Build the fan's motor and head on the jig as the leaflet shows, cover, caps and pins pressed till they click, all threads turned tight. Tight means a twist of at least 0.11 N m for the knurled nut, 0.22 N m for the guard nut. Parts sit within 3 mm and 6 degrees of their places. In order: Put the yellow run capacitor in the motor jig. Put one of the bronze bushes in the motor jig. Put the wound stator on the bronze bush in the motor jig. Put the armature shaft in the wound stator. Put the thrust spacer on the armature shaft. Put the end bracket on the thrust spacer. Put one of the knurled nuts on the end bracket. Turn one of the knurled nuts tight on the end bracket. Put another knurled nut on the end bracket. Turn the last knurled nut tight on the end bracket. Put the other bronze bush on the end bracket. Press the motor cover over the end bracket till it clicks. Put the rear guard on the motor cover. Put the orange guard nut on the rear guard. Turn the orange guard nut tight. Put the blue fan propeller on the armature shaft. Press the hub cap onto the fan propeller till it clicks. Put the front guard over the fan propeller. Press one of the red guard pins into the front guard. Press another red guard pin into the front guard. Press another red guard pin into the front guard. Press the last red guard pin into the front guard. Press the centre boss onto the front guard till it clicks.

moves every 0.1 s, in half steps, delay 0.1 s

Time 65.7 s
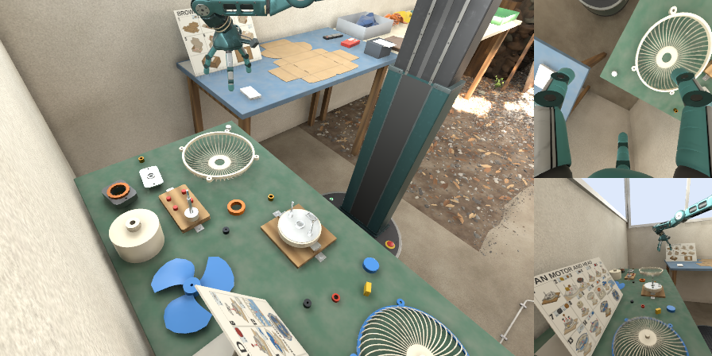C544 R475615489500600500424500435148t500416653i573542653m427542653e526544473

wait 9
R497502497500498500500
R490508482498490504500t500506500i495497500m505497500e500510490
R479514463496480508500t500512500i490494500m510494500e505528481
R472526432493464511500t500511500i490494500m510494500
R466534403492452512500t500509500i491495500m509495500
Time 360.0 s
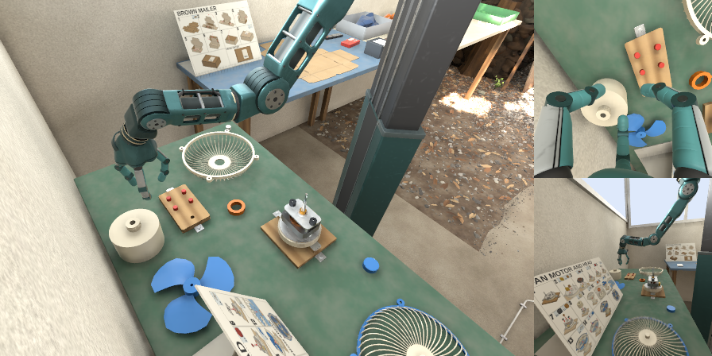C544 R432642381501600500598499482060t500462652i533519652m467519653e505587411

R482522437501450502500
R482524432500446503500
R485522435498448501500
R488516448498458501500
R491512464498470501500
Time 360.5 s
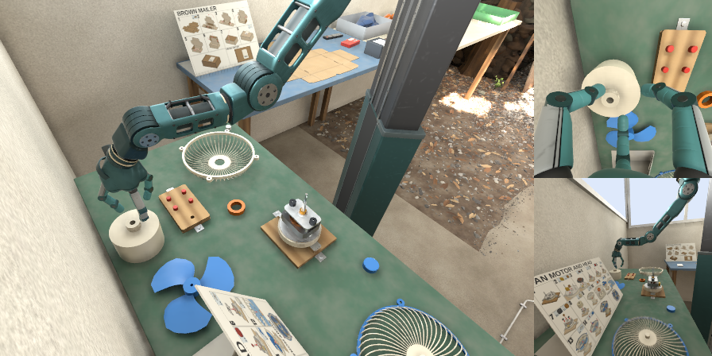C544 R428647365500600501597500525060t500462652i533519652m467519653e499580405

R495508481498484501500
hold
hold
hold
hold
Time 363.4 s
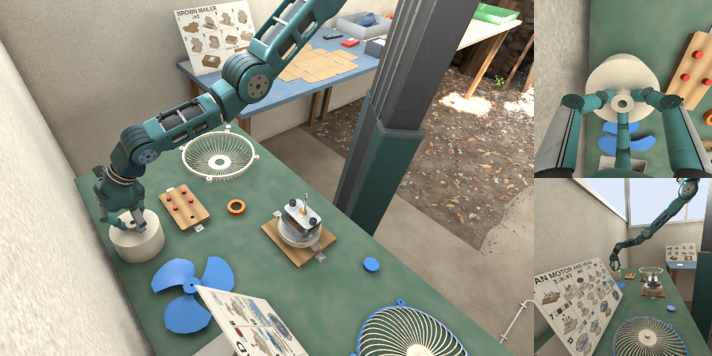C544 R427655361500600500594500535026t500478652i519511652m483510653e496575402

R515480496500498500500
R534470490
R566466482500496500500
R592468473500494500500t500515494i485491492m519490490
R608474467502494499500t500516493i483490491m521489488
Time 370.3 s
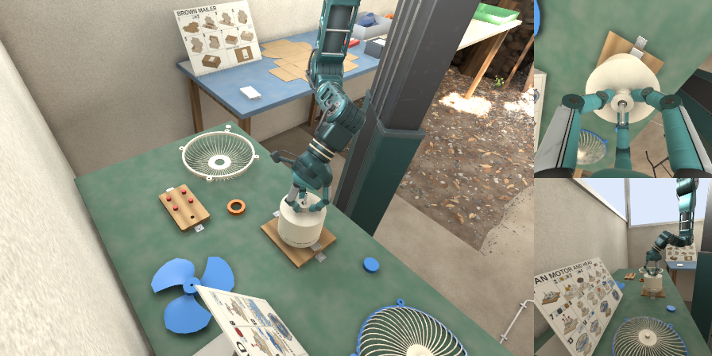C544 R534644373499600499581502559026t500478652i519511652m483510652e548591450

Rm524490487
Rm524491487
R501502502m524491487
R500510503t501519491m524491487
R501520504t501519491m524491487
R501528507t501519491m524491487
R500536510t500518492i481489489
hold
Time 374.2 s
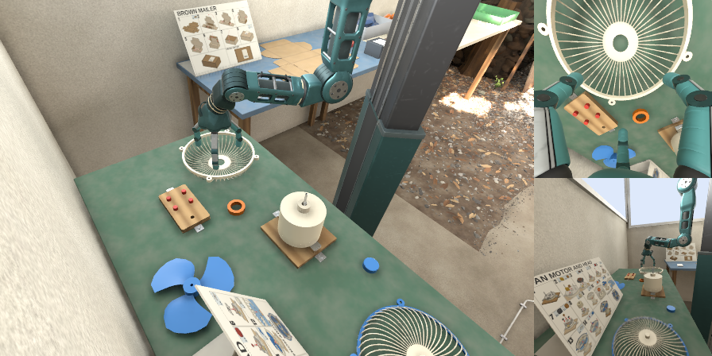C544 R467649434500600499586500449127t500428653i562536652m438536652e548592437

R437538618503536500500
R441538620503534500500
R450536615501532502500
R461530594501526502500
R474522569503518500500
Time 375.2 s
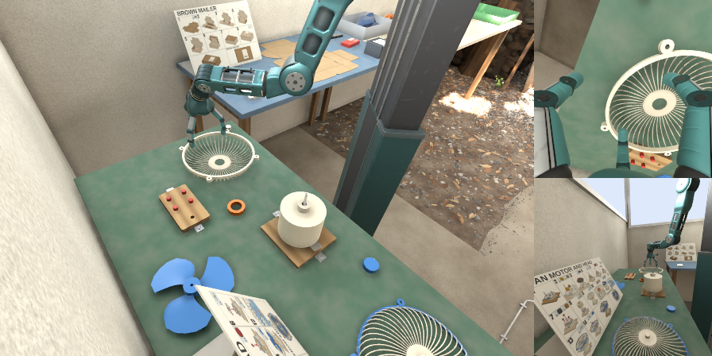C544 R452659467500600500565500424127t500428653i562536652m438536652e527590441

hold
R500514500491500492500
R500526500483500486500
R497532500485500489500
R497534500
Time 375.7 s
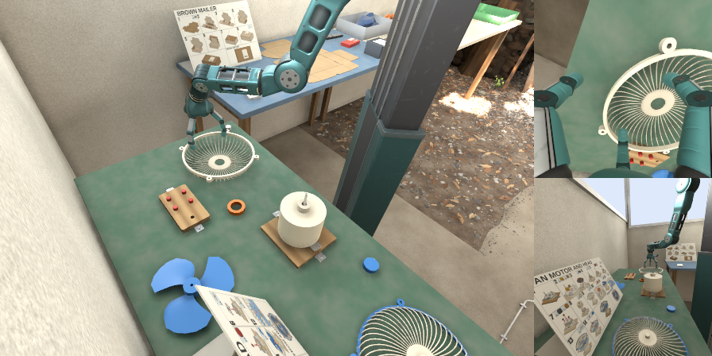C544 R452664467507599492565490425127t500428653i562536652m438536652e522588443

R500534500
R502532499
R502518499
R500506500
hold
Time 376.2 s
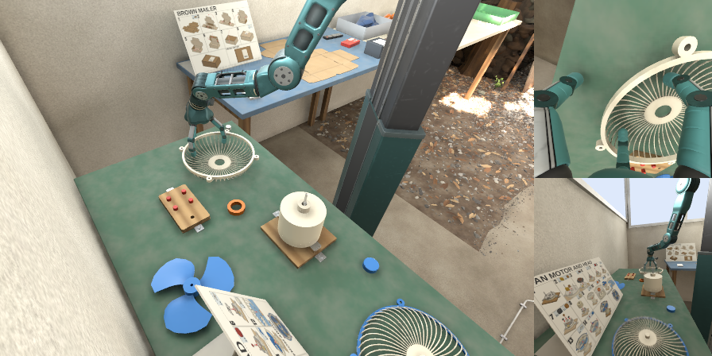C544 R452670466507599492565489425127t500428653i562536652m438536652e520587444

hold
R500500500t500510500i505503501m495503501
Rt500533500i514508496m486508496
Rt500532503i524514489m476514489
Rt500526503i524514487m476514487
Rt500523501i520511488m481511488
Rt500525498i513508492m487507492
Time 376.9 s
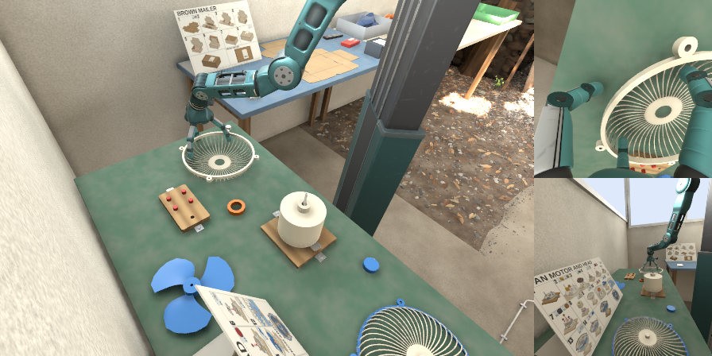C544 R452670466507599492565489425141t500463656i587550643m414550643e520587444

Rt500527495i510506493m491505493
Rt500522494i506504495m493504495
Rt500523490i504503496m494504495
Rt500530483i505503495m493504494
Rt500529483m491505492
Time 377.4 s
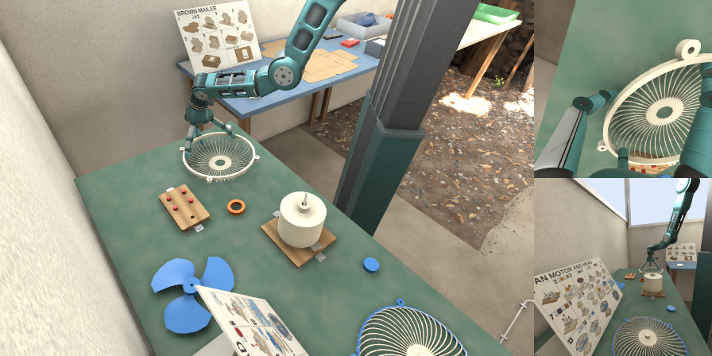C544 R452670466507599492565489425139t500485655i595555638m406554638e520587444

Ri506504494m490506491
Ri507504493m490506490
R500496500i508505492
R500490497
R501476492500496500500
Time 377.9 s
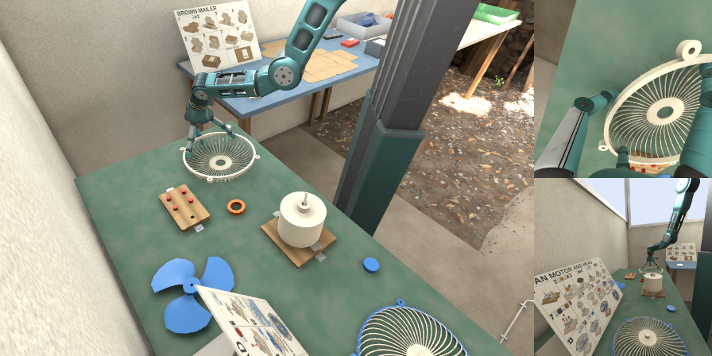C544 R452669466507599492565490425138t500487654i596555638m406554640e520588444

R503464479500490500500
R507452458500482500500
R510446440500472500500
R510442427500466500500
R511442423499464498500
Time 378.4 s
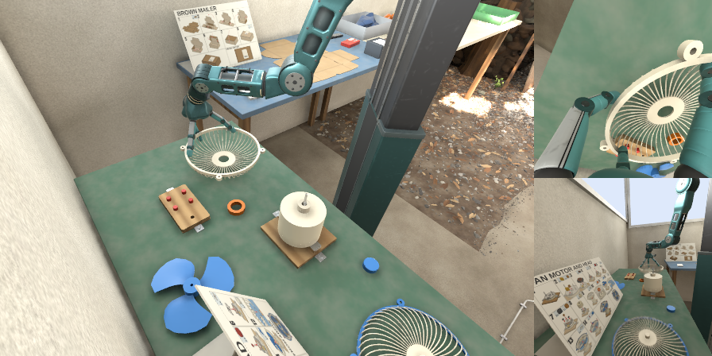C544 R454657455507600494578491438138t500487654i596555638m406554640e528590440

R512444420499464498500
R512444420499464498500
R512444420499464498500
R512444420499464498500
R512446420499464498500
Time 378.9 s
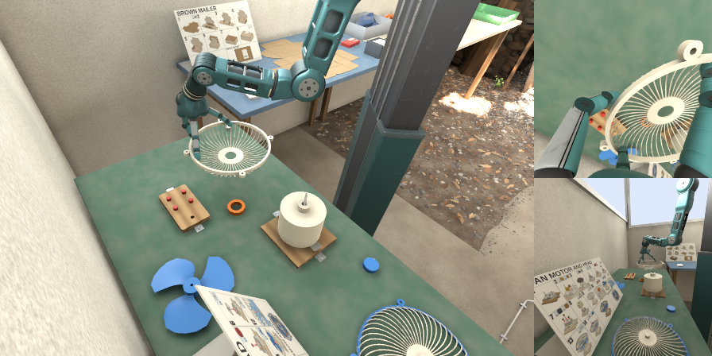C544 R457642434509600497594490467138t500487654i596555638m406554640e533591436

R513446422499464498500
R511446423499464498500
R510444421499464498500
R508448425499466498500
R508454434499470498500
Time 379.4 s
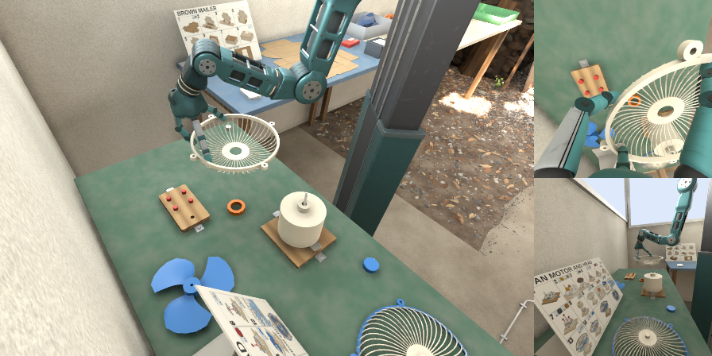C544 R460628414510600501600490498138t500487654i596555638m406554640e531591432

R509464448499476498500
R506472464499482498500
R503486482
hold
hold
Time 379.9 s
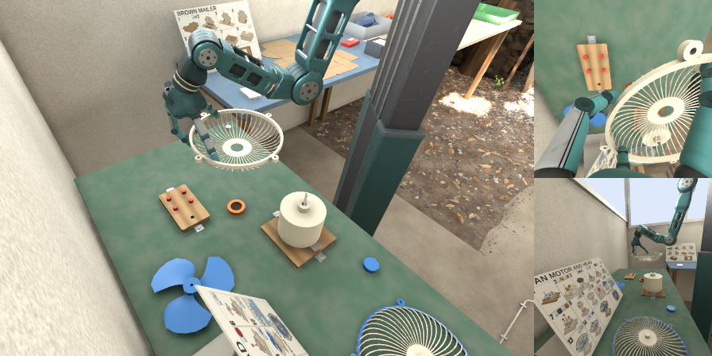C544 R461622406510599502599490512138t500487654i596555638m406554640e529590430

hold
B499500503
B498500513
B495500527
R502500499 B492500542
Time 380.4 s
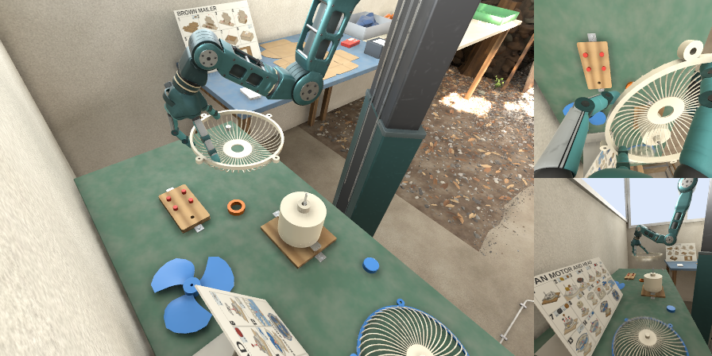C544 R463622403510599502598489515138t500487654i596555638m406554640e530590428

B489499554
R505498496 B487499564
R503498497500498500500 B486499571
B485499576
B484499579
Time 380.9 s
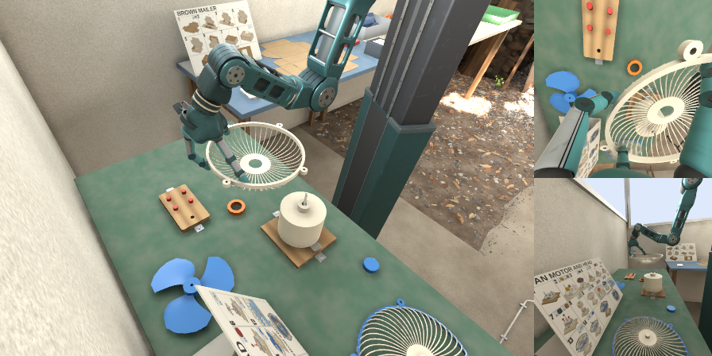C544 R483622377509599504591490540138t500487654i596555638m406554640e539590420

B484499579
B485499576
B486499570
B488499562
B490499551
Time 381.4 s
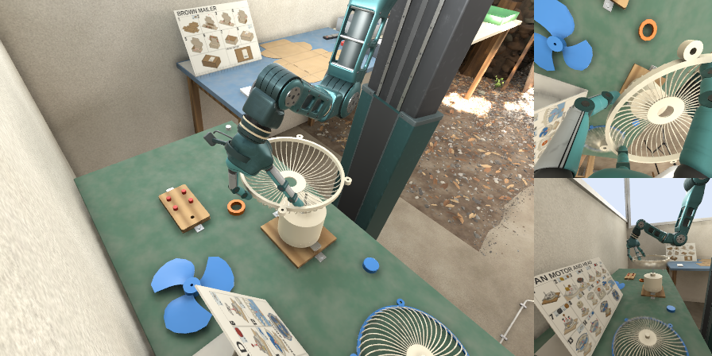C544 R506622360508599506579490560138t500487654i596555638m406554640e552590414

B493499538
B495500524
R497500503
hold
hold
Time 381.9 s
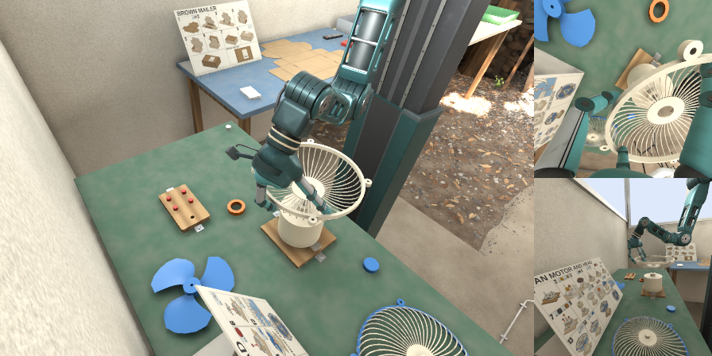C544 R514622355508599507574490566138t500487654i596555638m406554640e556590413

hold
R500500500500502500500
hold
hold
R501522502
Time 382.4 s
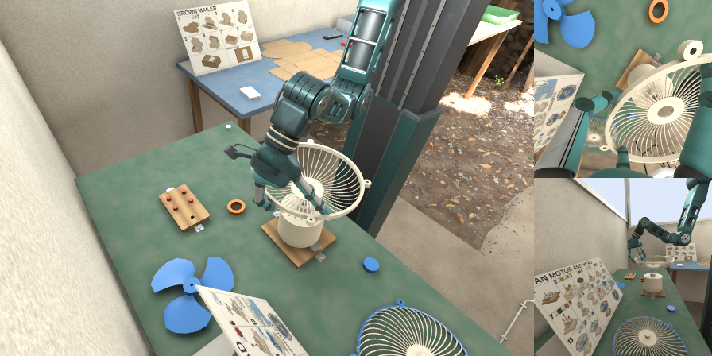C544 R514622355507600507575490565138t500487654i596555638m406554640e556590413

R500544503
R500552503500500497500
R498544501
R500526500
R501510502
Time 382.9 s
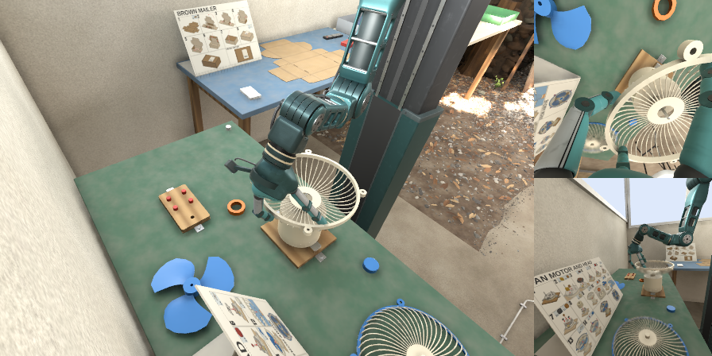C544 R514633356509599507575489565138t500487654i596555638m406554640e558591416

hold
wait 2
R499502498500502500500
R497506497500504497500
R497510497500504497500
R497510500500502497500
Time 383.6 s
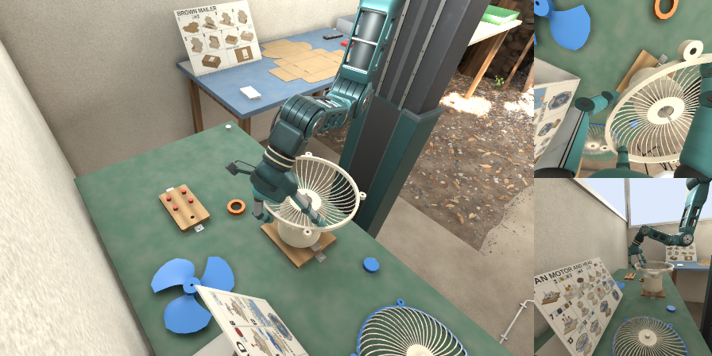C544 R514634355509599506576489564138t500487654i596555638m406554640e558591416

R500510500502498499500
R500510500
R500508500500498500500
R500508500
R500510500
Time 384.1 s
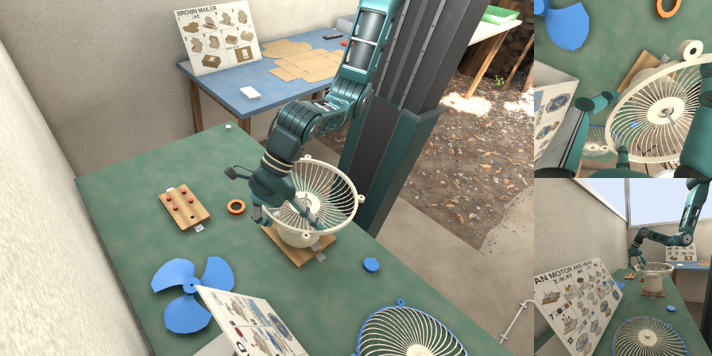C544 R513637355510599506575488565138t500487654i596555638m406554640e558591416

R500510500
R500510500
R500510500
R500510500
R501510502
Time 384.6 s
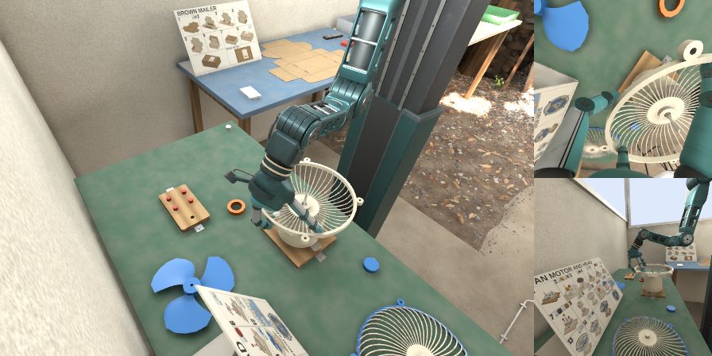C544 R513640355510599506575488565138t500487654i596555638m406554640e558591417

R500508500
R500506500
hold
R500500500
hold
Rt500519489i503502497m494503494
Rt500506497i501500499m498501498
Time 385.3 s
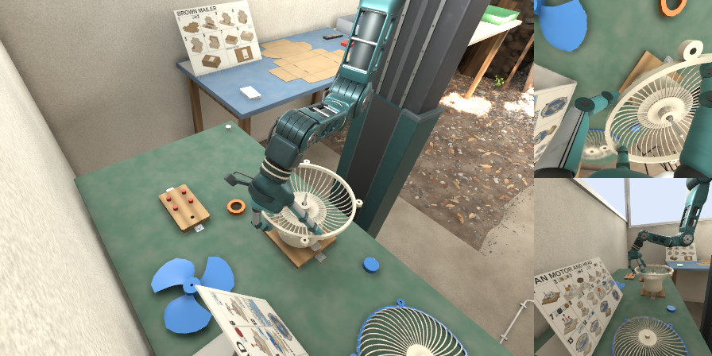C544 R513641355510599506575488565138t500486655i596555638m407554641e558591417

Rt500499500i501500500m499500500
Rt500499500
Rt500498499
Rt500498499
Rt500493498i492495506m507496506
Rt500485498i483490511m516491511
Rt500478498i480489512m522487513
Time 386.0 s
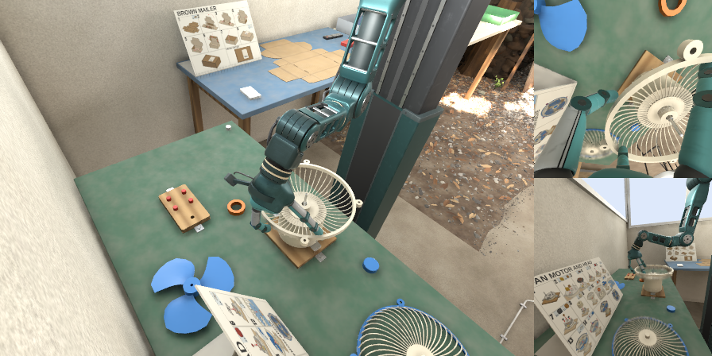C544 R513641355510599507575488565138t500480653i592553641m408553642e558591417

Rt500474499i486492508
R500498500498500501500t500469500m507496503
R501488502498500504500t500467500i496498502
R503476503495500507500t500471500
R505458503492500512500t500480500
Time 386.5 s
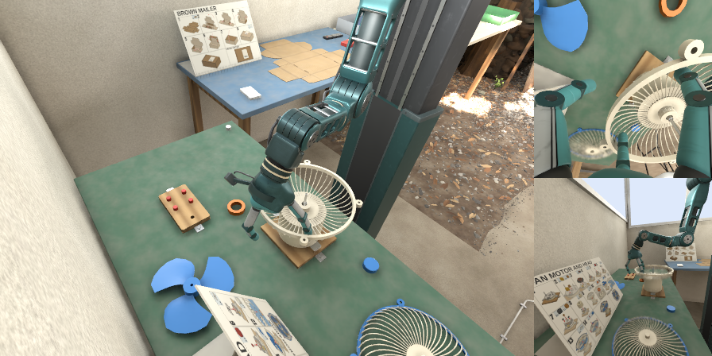C544 R513639355508600506575490565140t500436653i575543652m427542653e559591418

R507452505490500516500
R505468503493500511500
R501488502
hold
hold
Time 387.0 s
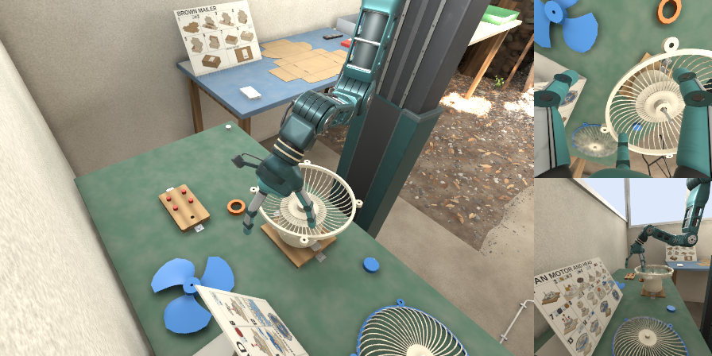C544 R514632356500600500576500565148t500421653i574543652m427542653e562592421

hold
hold
R501500502
hold
hold
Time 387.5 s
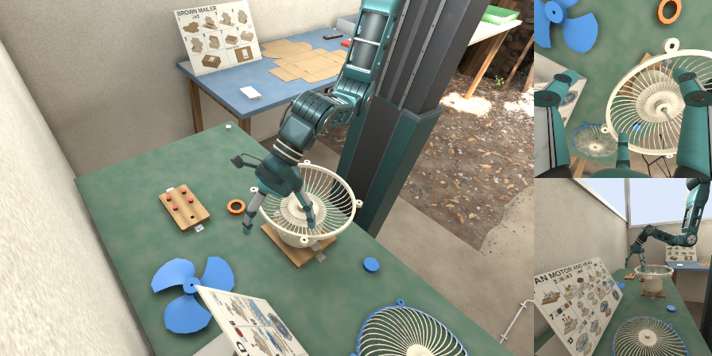C544 R514632356500600500576500565148t500421653i574543652m427542653e562592421

hold
hold
hold
hold
hold
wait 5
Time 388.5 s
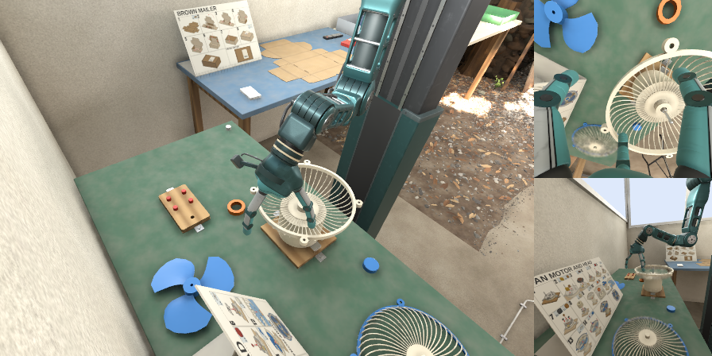C544 R514632356500600500576500565146t500421653i572542653m428541653e562592421

hold
Ri499499501m501500500
Ri497498501m502499500
Rm503498500
Ri496498500m503498500
Ri496498500m503498500
hold
R500498500
R500488500
R500478500
hold
R500494500
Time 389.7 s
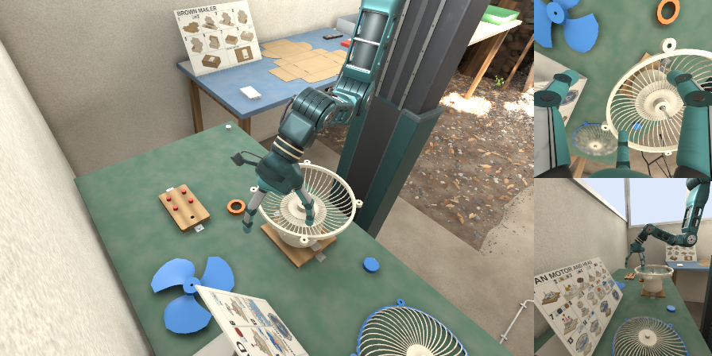C544 R514629356500600500576500565140t500422653i567539653m432539653e561592420

hold
hold
R474496503500510500500t500502500i498499500m502499500
R444492508500522500500t500507500i493496500m506496500
R409496516500536500500t500510499i491495499m509495499
R390508524501544502500t500510499i491495499m509495499
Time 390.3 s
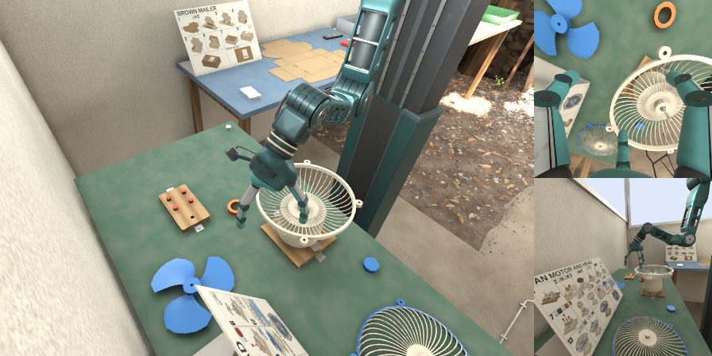C544 R507628357501600500582500557130t500426653i563536653m436537653e557591417

R387532536501548502500t500507499i491495499m509495499
R399556547500546503500t500505500i490494500m510494500
R426578564500544503500t500505500i489494500m511494500
R452590574500540503500t500507500i489494500m511494500
R482598582500528500500t500508500i495497500m505497500
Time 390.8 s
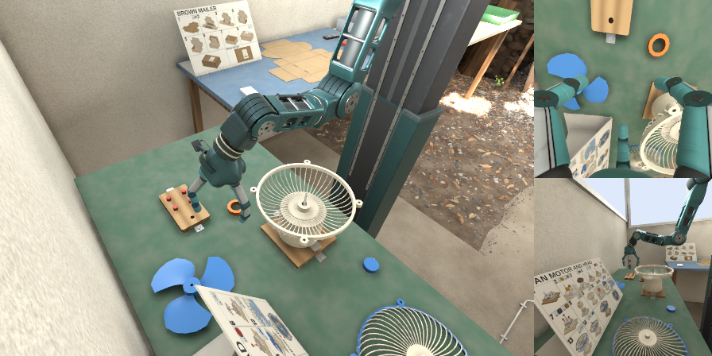C544 R482641369500600500598500520100t500437652i548528652m451528652e550589415

R506598586500514500500t500508500i495497500m505497500
R529592588501498502500t500508500
R538582583500488503500t500503500i499500500m501500500
R535564567500488503500t500509500i485491498m515491498
R524544548501492502500t500502500i499500500m501499500
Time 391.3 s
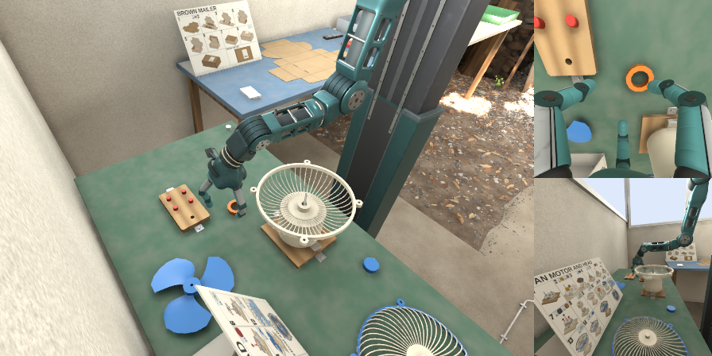C544 R486664390500600500599500516084t500448652i542524652m457525652e560592426

R512524524501494502500t500508499i492495499m508495499
Rt500500501i506504501m494503501
R500502500500500500500t500500501
hold
R500498500t500499500
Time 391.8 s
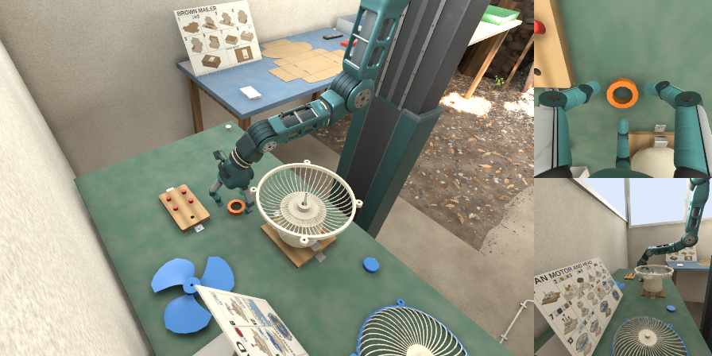C544 R488668395500600500598500519077t500452653i540523652m460523653e562592427

hold
hold
hold
R499514498500490500500t500505500i496497500m504497500
R499526498500482500500
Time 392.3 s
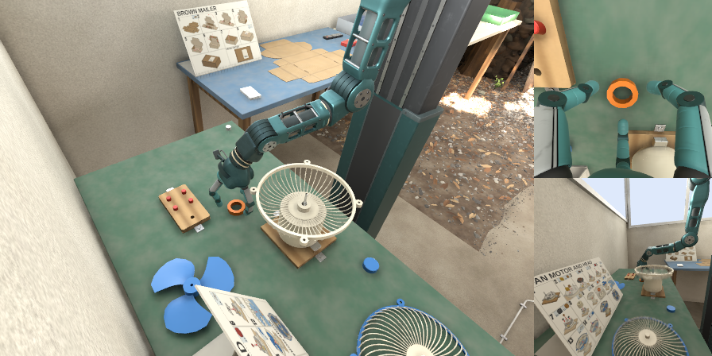C544 R488669395500600500598500521078t500452653i541524653m459524653e562592427

R500526500500486500500t500505500
R500518500t500505500i496497500m504497500
Rt500506500i496497500m505497500
Rt500506500i496497500
R500500500t500506500i495497500m505497500
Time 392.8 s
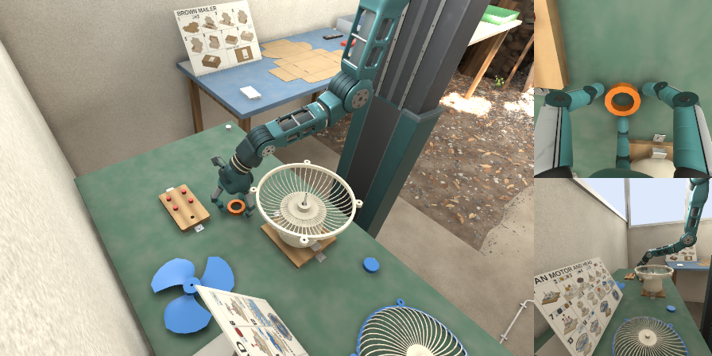C544 R488673395500600500596500527062t500461653i534520653m466520653e561592427

Rt500506500i495497500m505497500
Rt500506500i495497500m505497500
Rt500506500i495497500m505497500
Rt500506500i495497500m505497500
Rt500502499i499499499m502499499
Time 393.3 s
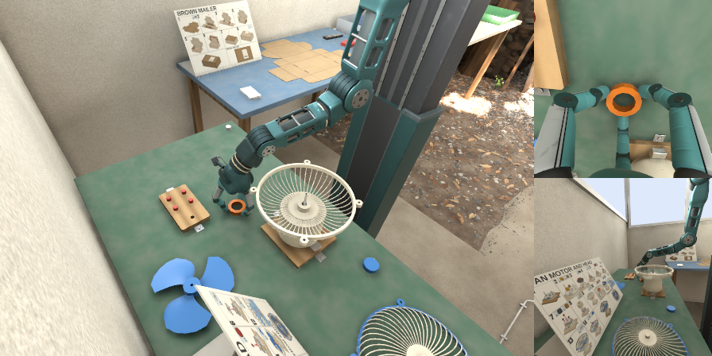C544 R488673395500600500596500527048t500469653i529517653m471516653e561592427

Rt500505498i493496498m507496498
Rt500509496i488493495m512493495
Rt500512496i485491494m515492494
R500496500
R500488500
R499468498
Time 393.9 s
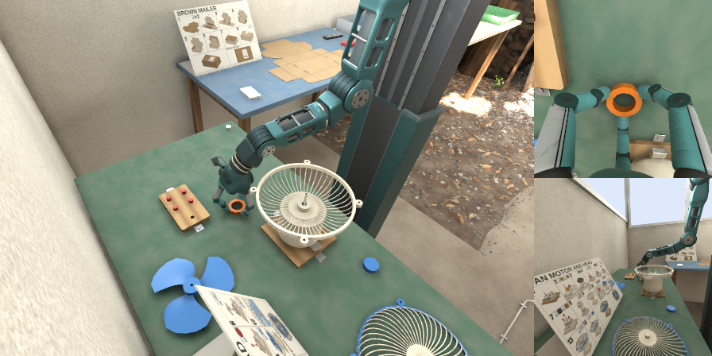C544 R488673395500600500596500527046t500470652i528516652m473516652e561592427

R498448494
R493422480500506500500
R486404465499512498500
R475400445500520500500
R471406431502524499500
